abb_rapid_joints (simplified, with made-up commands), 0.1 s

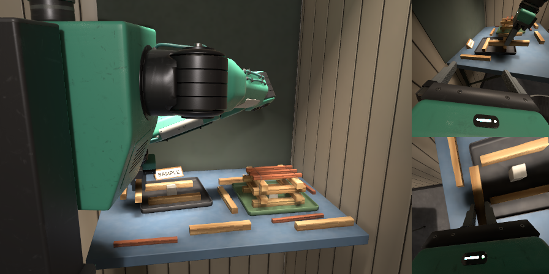R joints 83 21 -114 120 -136 72 -83, 464 -10 77, 39 11 -91, 26 -96 0, 21. L joints -23 50 -4 121 111 -30 88, 446 243 112, 57 -79 -24, -81 -49 -30, 110. Torso joints 711. Base. Camera -540 -313 510, 96 8 -25, 8 -100 0
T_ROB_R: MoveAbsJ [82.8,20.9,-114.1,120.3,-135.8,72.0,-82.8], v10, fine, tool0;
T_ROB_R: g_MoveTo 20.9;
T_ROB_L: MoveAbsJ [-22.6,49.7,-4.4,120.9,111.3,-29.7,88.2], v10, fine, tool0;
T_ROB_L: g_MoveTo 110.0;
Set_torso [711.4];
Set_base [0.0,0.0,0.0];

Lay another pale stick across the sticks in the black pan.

T_ROB_R: MoveAbsJ [85.1,24.9,-114.5,115.6,-132.6,65.1,-92.0], v300, fine, tool0;
T_ROB_R: g_MoveTo 0.0;
Set_base [0.1,0.1,0.0];
